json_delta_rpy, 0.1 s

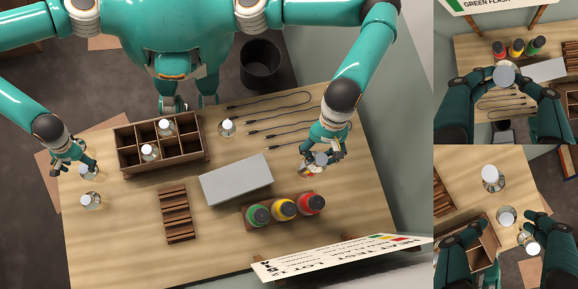R 451 -302 206, 27 -5 -96, -16 -99 0, 62, tips 0 -40 146, 12 39 147, -12 38 147. L 464 395 364, 40 3 -92, 3 -100 -2, 26, tips 0 20 145, 12 -24 147, -12 -21 146. Base. Camera 613 122 1238, -21 1 -98, 2 100 0

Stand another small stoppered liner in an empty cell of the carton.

{"left": {"position": {"x": -7.2, "y": -21.6, "z": 3.6}, "rotation": {"roll": -0.2, "pitch": 0.0, "yaw": -2.0}, "grip": 0.09}}
